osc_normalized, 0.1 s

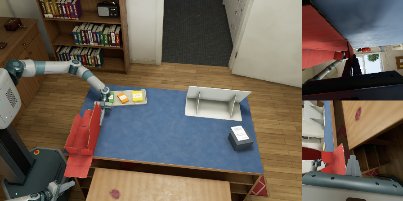R 568 -314 -20, 44 71 -54, -29 -46 -84, 0. L 641 103 54, 2 -96 -28, 100 4 -4, 3. Base. Camera 1117 -955 1429, -7 69 -72, 99 11 1

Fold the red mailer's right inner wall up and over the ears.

[-0.002, 0.077, 0.023, -0.001, 0.000, 0.037, 1.00, -0.005, 0.003, -0.004, 0.000, 0.000, 0.000, 0.91, 0.000, 0.000, 0.000]
